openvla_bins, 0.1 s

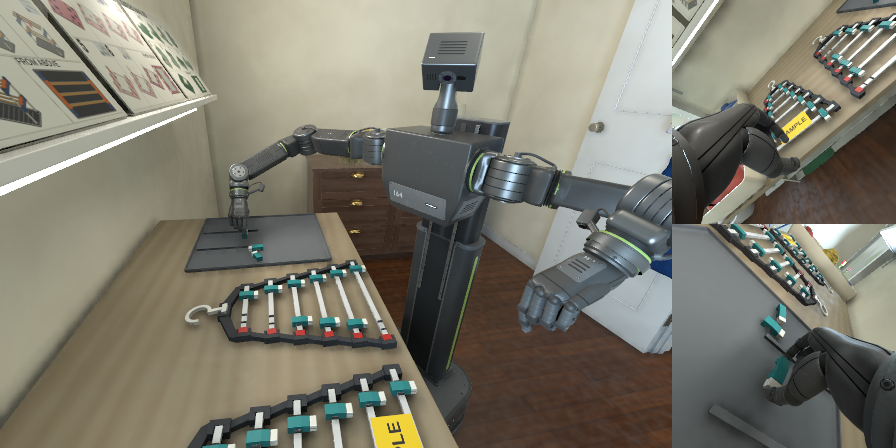R -320 27 1068, -4 91 42, 20 42 -89, 26, tips 13 13 105, 12 67 105, 6 37 58, -8 34 53, -17 33 47. L 288 141 431, -3 91 42, 99 -4 16, 14, tips 12 -21 105, 13 -58 105, 6 -36 62, -8 -34 55, -18 -33 50. Base. Camera 523, 4 -91 -42

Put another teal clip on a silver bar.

132 129 115 128 139 133 36 128 128 128 128 128 128 128 128 127 128 128 127 128 128 127 128 128 128 128 128 128 43 128 128 128 128 128 128 128 128 128 128 128 128 128 128 128 128 128 128
